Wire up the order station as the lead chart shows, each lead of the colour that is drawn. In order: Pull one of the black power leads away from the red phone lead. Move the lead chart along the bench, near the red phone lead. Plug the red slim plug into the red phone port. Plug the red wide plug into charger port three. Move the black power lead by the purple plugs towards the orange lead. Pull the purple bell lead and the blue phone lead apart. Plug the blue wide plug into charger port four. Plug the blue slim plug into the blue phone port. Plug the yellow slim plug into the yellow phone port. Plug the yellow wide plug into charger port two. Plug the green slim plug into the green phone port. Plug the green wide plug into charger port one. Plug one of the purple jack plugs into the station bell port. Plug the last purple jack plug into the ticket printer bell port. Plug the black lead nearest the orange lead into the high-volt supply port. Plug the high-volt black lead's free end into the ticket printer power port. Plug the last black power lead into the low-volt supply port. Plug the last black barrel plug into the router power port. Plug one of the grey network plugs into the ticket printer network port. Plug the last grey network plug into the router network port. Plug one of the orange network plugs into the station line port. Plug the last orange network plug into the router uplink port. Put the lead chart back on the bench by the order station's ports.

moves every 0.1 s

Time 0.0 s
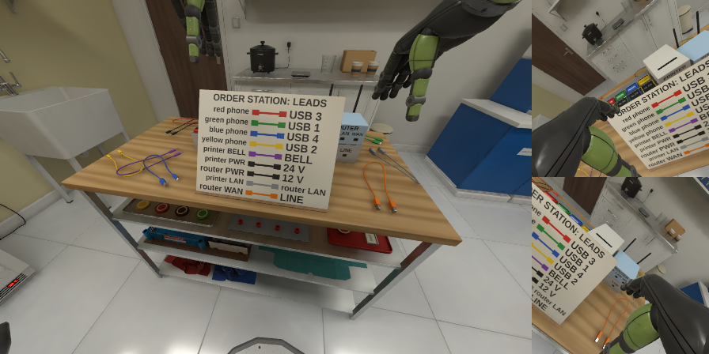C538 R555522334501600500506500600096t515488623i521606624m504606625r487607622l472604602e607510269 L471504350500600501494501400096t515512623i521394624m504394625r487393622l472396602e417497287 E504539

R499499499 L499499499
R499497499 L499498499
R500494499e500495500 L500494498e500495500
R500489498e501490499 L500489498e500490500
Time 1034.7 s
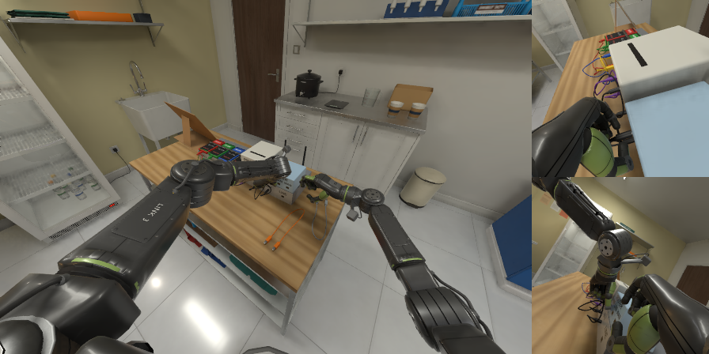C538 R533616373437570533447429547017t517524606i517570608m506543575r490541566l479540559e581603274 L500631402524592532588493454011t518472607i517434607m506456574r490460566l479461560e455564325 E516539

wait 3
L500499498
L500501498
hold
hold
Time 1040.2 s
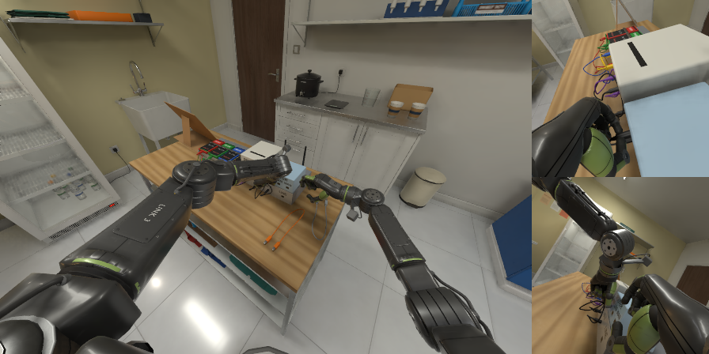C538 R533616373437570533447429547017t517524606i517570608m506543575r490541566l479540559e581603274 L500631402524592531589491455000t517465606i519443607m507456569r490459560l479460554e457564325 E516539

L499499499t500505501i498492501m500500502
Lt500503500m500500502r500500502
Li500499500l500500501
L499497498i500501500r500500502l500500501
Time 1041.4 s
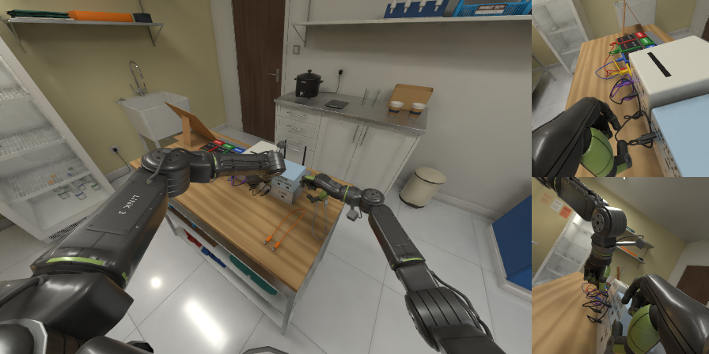C538 R534616373436570533447429547017t517524606i517570608m506543575r490541566l479540559e581603274 L494622394524592531589492455007t518469606i518436608m507457574r490459566l479461560e442557326 E516539

L496495493
hold
hold
hold
hold
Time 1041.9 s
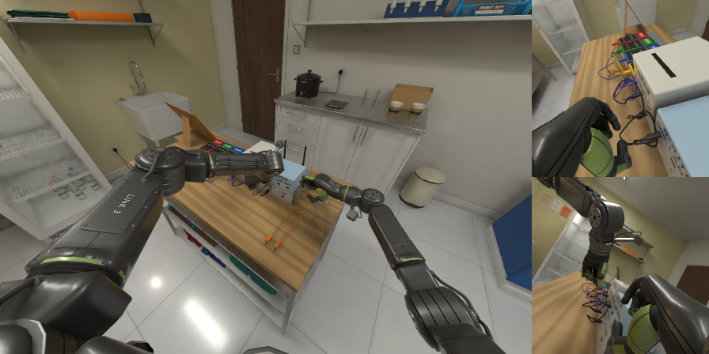C538 R533616373436570533447429547017t517524606i517570608m506543575r490541566l479540559e581603274 L493621392524592531589492455007t518469606i518436608m507457574r490459566l479461560e440556326 E516539

hold
L501499499
L501499500
hold
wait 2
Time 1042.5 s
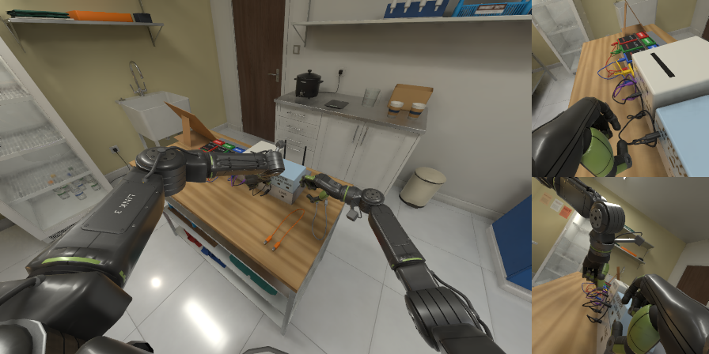C538 R533616373437570533447429547017t517524606i517570608m506543575r490541566l479540559e581603274 L493621392524592531589492455007t518469606i518436608m507457574r490459566l479461560e441556326 E516539

R501498497499504501500t500505500i500495500 L497490495
R503497495497508501500 L494480491
R504496492495512501500t500503500i500498500e515508483 L492474488
R504495491494515502500t501504498i501496498m500500499r500500499e519507480 L490473486500501499500t500502500i500499500
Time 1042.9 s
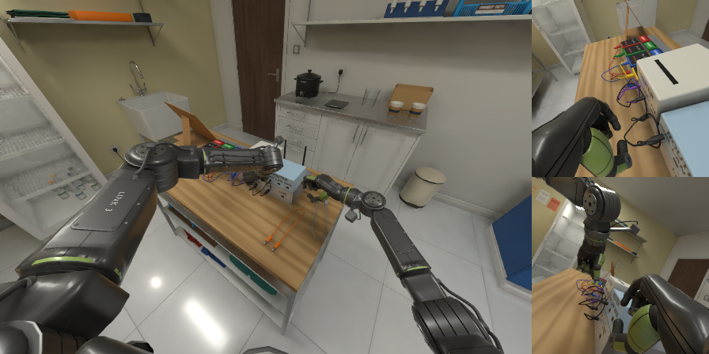C538 R535616372440571537453431555011t517529606i517566608m506543575r490541566l479540559e585606268 L491614389524592531589492455007t518469606i518436608m507457574r490459566l479461560e436553326 E516539

R505496490493516503500t500501500i500499500m500501500r500499500 L485476482497504498500
R505495490493517503500t500502498i501494498m500500499r500500499 L479481478495507497500e465487492
R504494490493517503500t500499501i500500501m500500501r500500501 L472488474493510495500e455490487
R503495490493516503500 L467495470492513494500
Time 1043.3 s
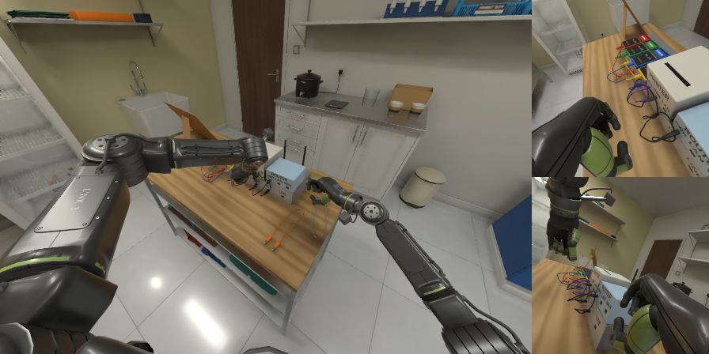C538 R537614368447573544472436572007t517531605i518562606m506543574r490540565l479540559e594606260 L482607380531592523584485447009t517471606i518436608m507457574r490459566l479461560e420547322 E516539

R502496490493516503500 L464498467493515494500
R502497491492517503500 L463498465494515494500
R504498492492518503500 L463498464497516495500
R506500493492519503500 L464498464499516496500
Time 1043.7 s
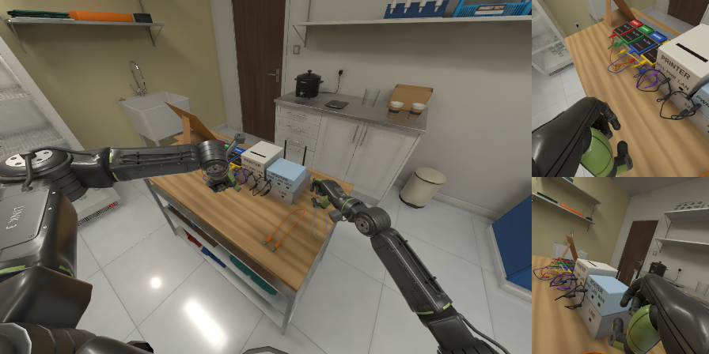C538 R539613365455575548494444582009t518530606i518564608m506543575r490540566l479540559e589614255 L467606365542590507568474431009t517471606i518436608m507457574r490459566l479461560e396549308 E516539

R505501493492518503500 L465498464501515498500
R505502493492518502500 L465498464503515500500
R505503494492518502500e473511500 L465498463505516502500
R504503494492518502500e484505504 L466497463506516503500
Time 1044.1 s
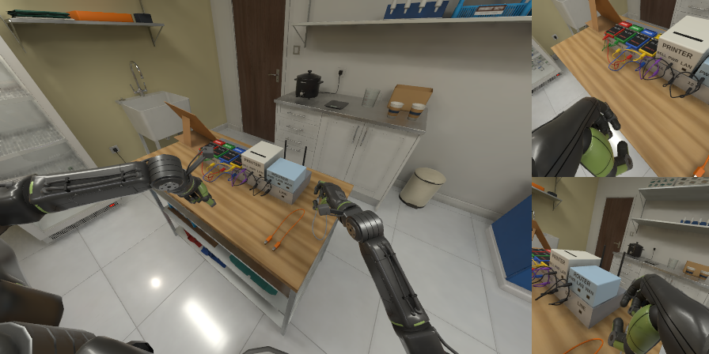C538 R541614363466579550520454586009t518530606i518564608m506543575r490540566l479540559e577621253 L452606350544590501550477416009t517471606i518436608m507457574r490459566l479461560e378552286 E516539

R503504495492518502500e492499507 L466497463507516505500
R502504495492518503500e496496510 L467497463508517508500
R502504496492518503500e498494512 L470498465508516509500
R502505496492518502500e499492515 L474498469507515509500e492510444
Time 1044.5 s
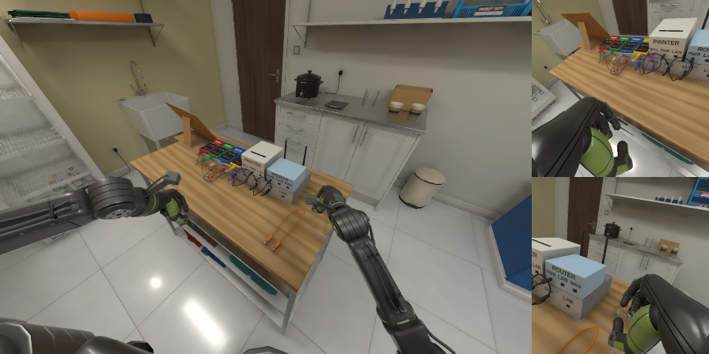C538 R543616361476584549545465582009t518530606i518564608m506543575r490540566l479540559e575620256 L437605334534594503530492405009t517471606i518436608m507457574r490459566l479461560e369555259 E516539

R502505497492517502500e499490517 L480498477505512508500
R502506497492517503500e499489518 L486498484503508506500
R502507497492518503500e499488519 L492499491501504504500
R501508497492517502500e494489518
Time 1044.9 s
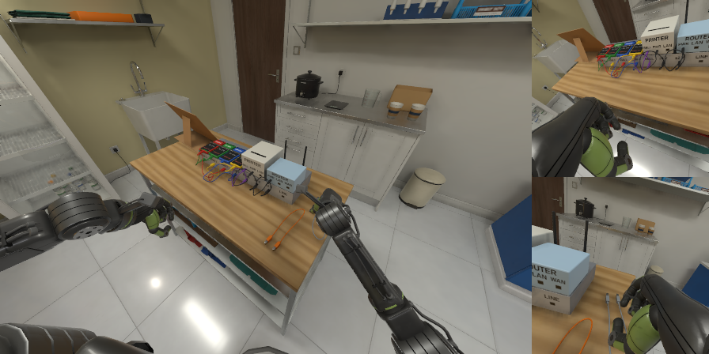C538 R544619360485588545567476570009t518530606i518564608m506543575r490540566l479540559e575616264 L430605327526597504517500402009t517471606i518436608m507457574r490459566l479461560e368558245 E516539

R501508497492517502500e485493516 L500499499500500500500
R501509497492518503500 L501499499
R501509497492517503500
R501510498492517502500
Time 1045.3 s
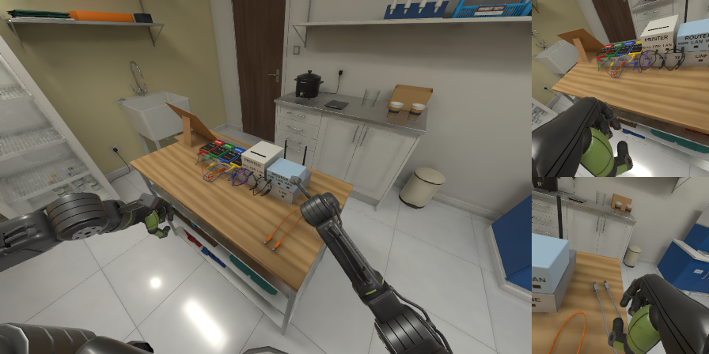C538 R545623359492592537584486553009t518530606i518564608m506543575r490540566l479540559e567613269 L430605327526597504517500401009t517471606i518436608m507457574r490459566l479461560e368557244 E516539

R500512498492517502500e483490516
R499514499492517503500e491485518
R499516500492518503500e492482519
R499517500492518503500e491482519
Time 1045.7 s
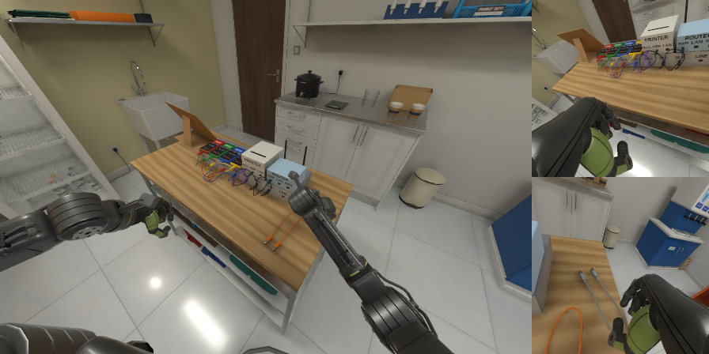C538 R545630359497596528595494529009t518530606i518564608m506543575r490540566l479540559e562608276 L430605327526597504517500402009t517471606i518436608m507457574r490459566l479461560e368557245 E516539

R498517500493516502500e489483517
R498516500494514502500e488484515
R498512500495511502500e489486511
R500508500496508502500e491490509
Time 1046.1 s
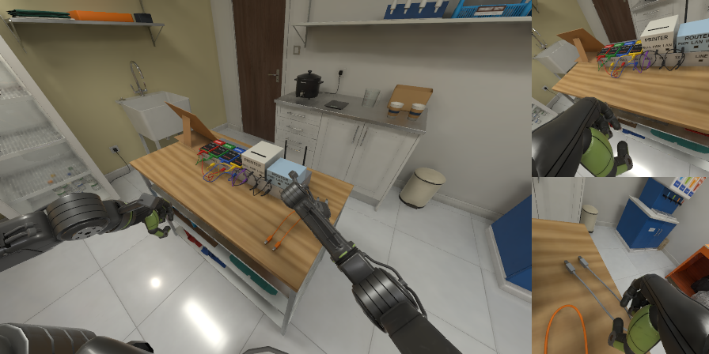C538 R544638359500598519600499508009t518530606i518564608m506543575r490540566l479540559e557601282 L430605327526597504517500402009t517471606i518436608m507457574r490459566l479461560e368557244 E516539

R500504499498504501500e495494505
hold
hold
hold
hold
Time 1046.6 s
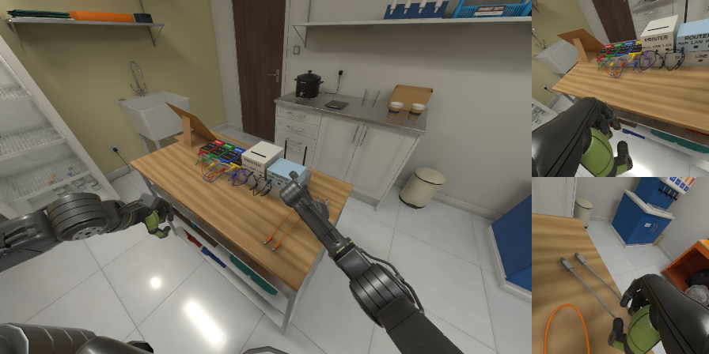C538 R544639359500599517600500505009t518530606i518564608m506543575r490540566l479540559e556600283 L430605327526597504517500402009t517471606i518436608m507457574r490459566l479461560e368557244 E516539

B506500498
B516499495
B524498493
B522498493
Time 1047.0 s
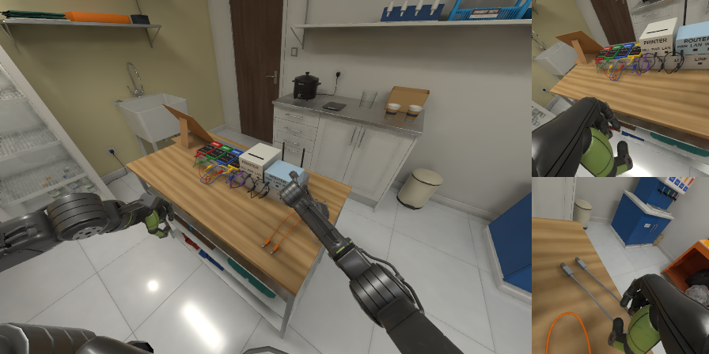C538 R544638360500598518600499505009t518530606i518564608m506543575r490540566l479540559e557600285 L430605327526596505517500402009t517471606i518436608m507457574r490459566l479461560e369558246 E516539

B512499496
hold
hold
hold
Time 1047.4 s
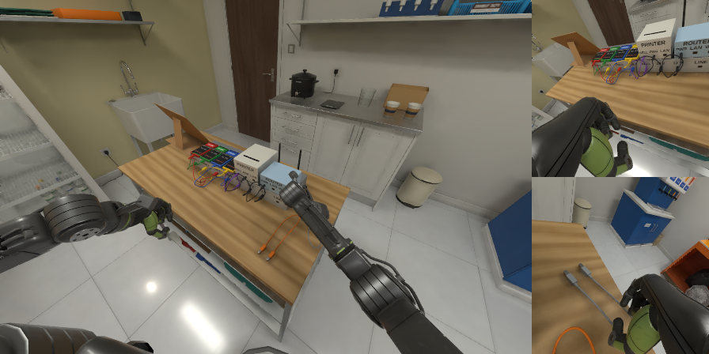C538 R543639358500598517600500505009t518530606i518564608m506543575r490540566l479540559e556600282 L430605326526597504517500402009t517471606i518436608m507457574r490459566l479461560e368558242 E516539

hold
hold
hold
hold
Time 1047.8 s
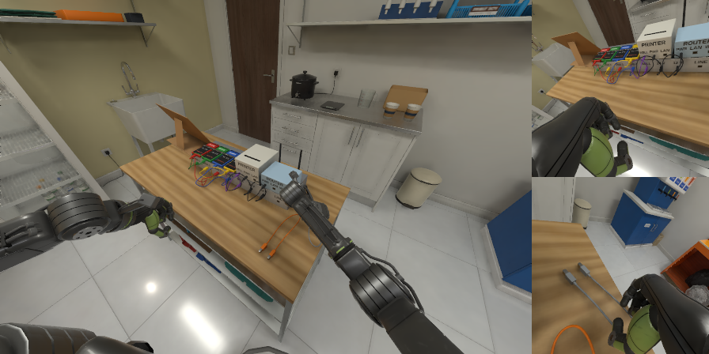C538 R544639359500599517600500505009t518530606i518564608m506543575r490540566l479540559e556600283 L430605327526597504517499402009t517471606i518436608m507457574r490459566l479461560e368557244 E516539

hold
hold
R500506498e501499501
R501514499e503498501 L501499500
